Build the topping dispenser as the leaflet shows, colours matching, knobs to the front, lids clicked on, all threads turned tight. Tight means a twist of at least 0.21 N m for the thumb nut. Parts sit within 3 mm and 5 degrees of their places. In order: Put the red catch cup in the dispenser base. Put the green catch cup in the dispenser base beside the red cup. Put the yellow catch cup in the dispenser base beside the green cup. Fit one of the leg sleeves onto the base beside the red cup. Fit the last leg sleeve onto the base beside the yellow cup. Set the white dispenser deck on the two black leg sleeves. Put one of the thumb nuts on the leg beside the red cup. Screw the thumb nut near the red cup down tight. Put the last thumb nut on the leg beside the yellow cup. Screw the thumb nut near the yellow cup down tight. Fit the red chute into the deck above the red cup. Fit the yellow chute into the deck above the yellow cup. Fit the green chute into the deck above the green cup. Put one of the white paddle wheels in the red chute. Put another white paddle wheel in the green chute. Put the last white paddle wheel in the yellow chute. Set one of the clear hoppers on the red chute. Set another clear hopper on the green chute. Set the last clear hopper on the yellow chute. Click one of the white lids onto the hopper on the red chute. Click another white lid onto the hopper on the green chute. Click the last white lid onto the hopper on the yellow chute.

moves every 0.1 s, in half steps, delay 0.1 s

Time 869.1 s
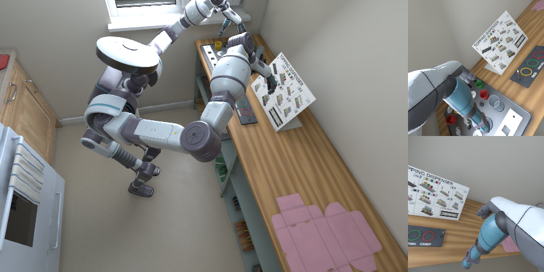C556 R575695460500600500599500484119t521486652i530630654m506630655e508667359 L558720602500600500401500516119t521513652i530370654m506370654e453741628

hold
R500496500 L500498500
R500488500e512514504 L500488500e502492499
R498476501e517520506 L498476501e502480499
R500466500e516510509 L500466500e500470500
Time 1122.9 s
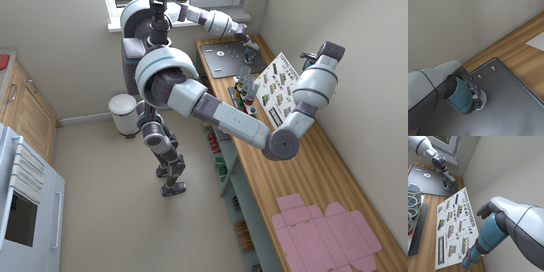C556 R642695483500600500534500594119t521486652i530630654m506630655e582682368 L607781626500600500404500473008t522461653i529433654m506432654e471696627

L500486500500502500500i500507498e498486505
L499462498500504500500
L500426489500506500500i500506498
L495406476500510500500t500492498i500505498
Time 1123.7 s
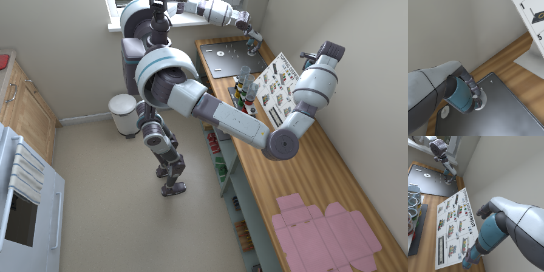C556 R642695483500600500534500594119t521486652i530630654m506630655e582682368 L606755616501600501401501484007t522461653i530435654m506433655e467686631

L488430413499516503500
L485436405498514501500i500506498
L483444401498514501500m500505498
L484448399498514501500e514484499
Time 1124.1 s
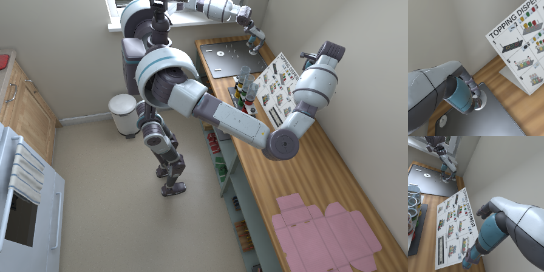C556 R643695483500600500534500594119t521486652i530630654m506630655e582682368 L602740598501600500400501494006t522461653i530435654m506433654e466682632

L484454397499514503500e520484496
L483458395499514503500e524488495
L484462392498514501500e528494494
L482464393498516501500e533496491
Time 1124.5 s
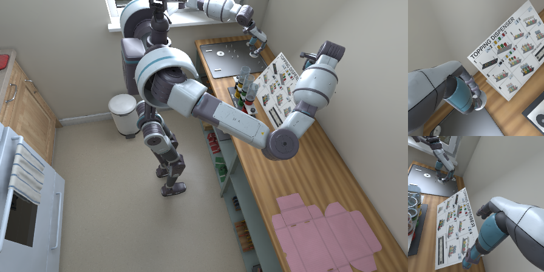C556 R642695483500600500534500594119t521486652i530630654m506630655e582681368 L599730576500600500400500504006t522461653i530435654m505433654e469679632

L482464393498516501500e539496489
L482466393498514501500e544496487
L482466393498514501500e549496483
L482466393501514502500e553496482
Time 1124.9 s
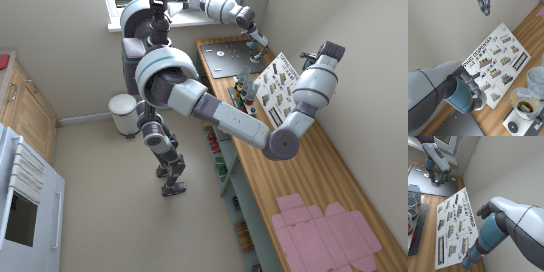C556 R642695483500600500534500594119t521486652i530630654m506630655e582682368 L595723553500600500401500515006t522461653i530435654m505433654e477678630

L484464392500514500500e558494478
L483466391498514501500t500491498i500504499e561494474
L482466393498514501500t500490497i500505498e564494471
L482464393500514500500t500492498i500504499e567492468
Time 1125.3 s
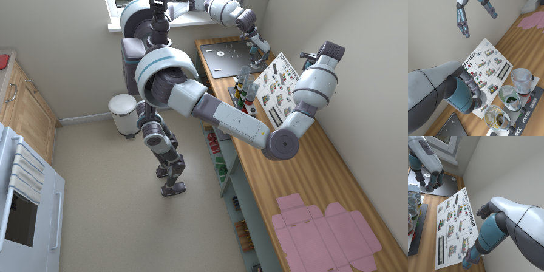C556 R642695483500600500534500594119t521486652i530630654m506630655e582682368 L591715530500600500403500525006t522461653i530435654m505433655e489677625

L481474391498514501500t500490497i499505498e571494462
L481480391498514501500t500492498i499504499e571496457
L482504393499514503500t500491498i499505498e568508454
L484526403500514500500t500492498i500503498e559518453
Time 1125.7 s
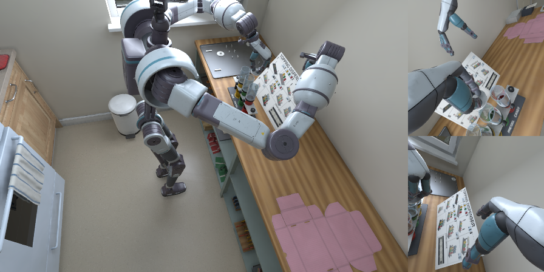C556 R642695483500600500534500594119t521486652i530630654m506630655e582682368 L587710507500600500406500535006t522461653i530435654m505433655e504676618

L490542435500512500500t500493499i500503499
L495546470
L498528494498502501500t499493498
hold
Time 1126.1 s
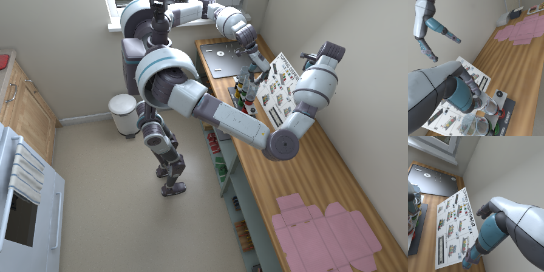C556 R643695483500600500534500594119t521486652i530630654m506630655e582682368 L585718495500600500409499541007t522461653i530434655m505433655e512680610

L499500503t500492497i500504498
hold
hold
hold
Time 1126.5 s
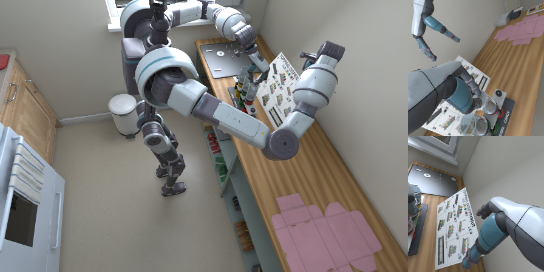C556 R642695483500600500534500594119t521486652i530630654m506630655e582682368 L585719496500600500409500541006t522461653i530435654m505433655e512681611

L504508499501500497500t500491498
L507518497m501505497
L505520496
L504516499
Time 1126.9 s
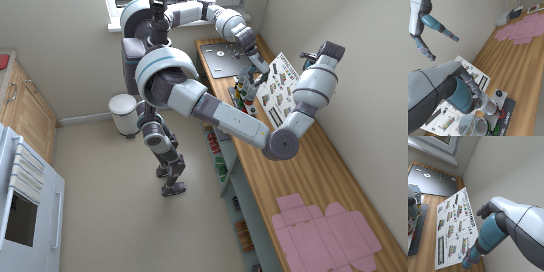C556 R642695483500600500534500594119t521486652i530630654m506630655e582682368 L586721495500600500409500541006t522461653i530435654m506433654e512682610

L502516499t500490498
L500518500
L498520501t500490497m500506497
L500526500
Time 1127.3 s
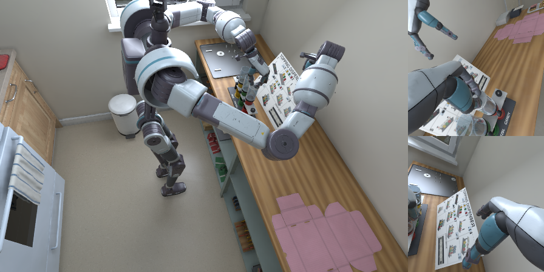C556 R642695483500600500534500594119t521486652i530630654m506630655e582681368 L586723495501600500409501541006t522460653i530435654m506433654e512684610

L500532500i499506498m500504499
L503534501
L503526501
L501516502
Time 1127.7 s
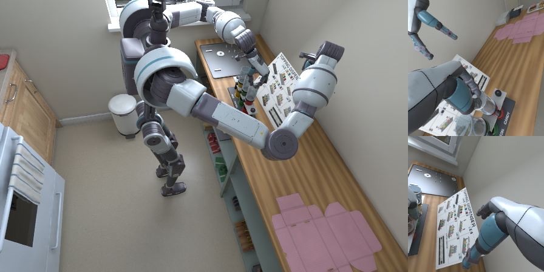C556 R642695483500600500534500594119t521486652i530630654m506630655e582682368 L586723495500600500409500541006t521461652i530435654m505433654e512684609

L501504502
L501496502
L500494500
L498494501
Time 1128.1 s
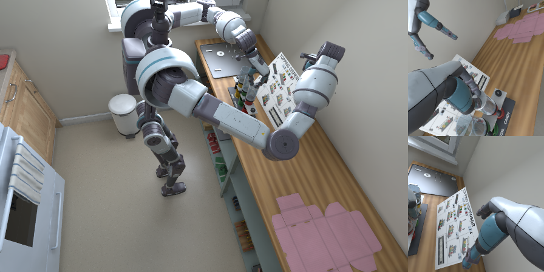C556 R643696483500600500534500594119t521486652i530630654m506630655e582682368 L586723495500600500409500541006t521461652i530435654m505433655e512685610

Lt501493499i500503499
hold
hold
hold
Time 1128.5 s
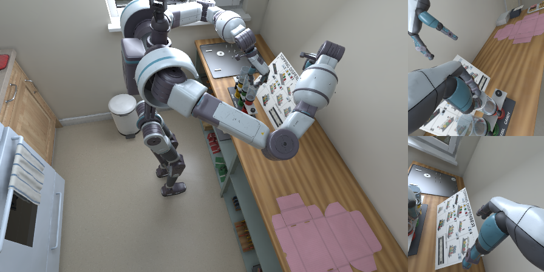C556 R642695483501600500534500594119t521486652i530630654m506630655e582682368 L586722495501600500409501541006t522461653i530435654m505433655e512684610

hold
hold
L500504500e499496503
L500508500t500495499i500503499m501503499e498498501
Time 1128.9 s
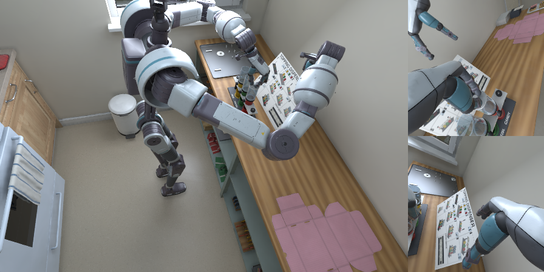C556 R642695483500600500534500594119t521486652i530630654m506630655e582682368 L586722495501600500409501541006t522461653i530435654m505433655e512684610

Lt500498500i500501500m500501500e498500501
L500504500t500501500i500499500m500499500
hold
Lt500501500i500499500m500499500
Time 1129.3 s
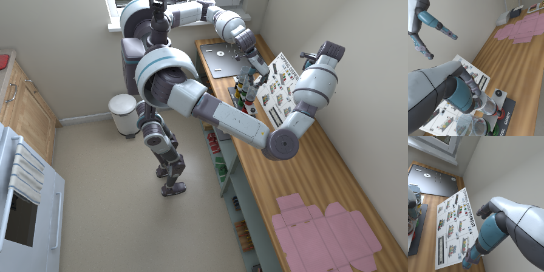C556 R642695483500600500534500594119t521486652i530630654m506630655e582681368 L586723495501600500409501541008t522461653i530434654m505432655e512684610

Lt500502500i500498500m500499500
Lt500504500i500496500m500497500
Lt500508500i500489500m500490500
Lt500512500i500484500m500484499
Lt499512500m501485499
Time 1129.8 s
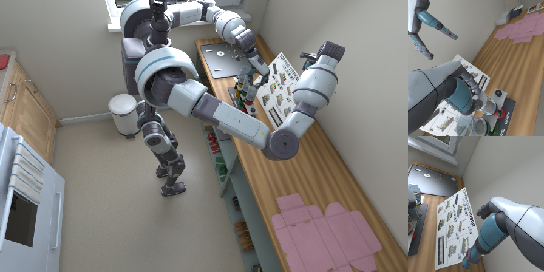C556 R642695483500600500534500594119t521486652i530630654m506630655e582681368 L586723495501600500409500541019t522466653i530427654m505426655e512684610

Lt499509500i499490500m501492499
Lt499500500i499496500m500500501
Lt500495501m500503501
Lt500494501
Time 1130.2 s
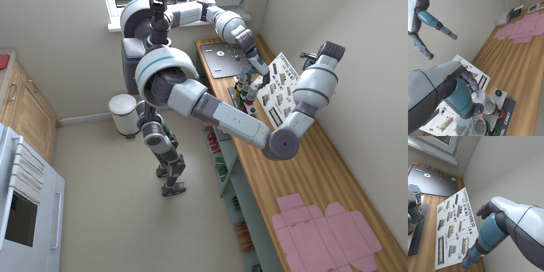C556 R642695483500600500534500594119t521486652i530630654m506630655e582681368 L586723495501600500409501541038t521474653i529416654m506415654e512684610

Lt500495500i500501501
Li500499501
Lt500496499i500502500
Lt501494499m500502499
Lt501491498i500505499m500503499
Lt501488498i500507499m500504499
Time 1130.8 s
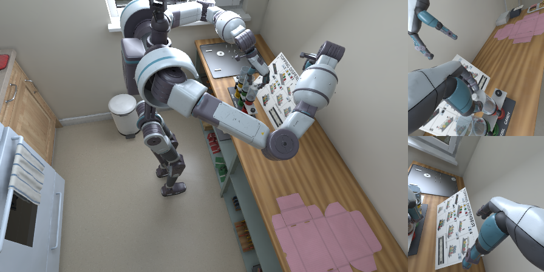C556 R642695483500600500534500594119t521486652i530630654m506630655e582681368 L586723495501600500409501541030t521468653i529416655m506418654e512684610

L500500500i500506498
L500484500
L503466501t500496499i500501499m500501500
L503442514499502498500t500499499m500499500
